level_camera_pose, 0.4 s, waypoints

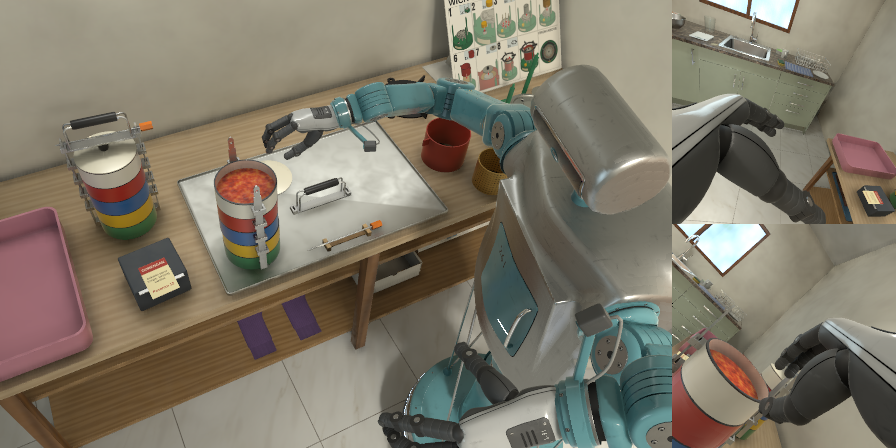R -85 860 905, -65 74 -15, -69 -67 -27, 38, tips 15 21 125, 21 73 125, 4 73 125. L 123 591 263, -54 54 65, 72 -10 68, 96, tips 15 12 123, 21 -106 124, 4 -106 125. Base. Camera 1137, 3 77 64, 100 -4 0
R479715476435574485431433473038t500500500i500500500m500500500 L531648316446554565572490568096t500500500i500500500m500500500 B500500500

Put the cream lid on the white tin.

R481720498435576499435444449038
